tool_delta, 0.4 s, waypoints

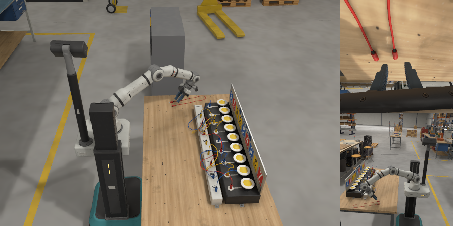R 78 1420 1987, -55 80 -23, 37 -1 -93, 32. Base. Camera 1480, 1 62 79, 100 -1 0

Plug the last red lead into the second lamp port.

R510498548501500501500 B500500500
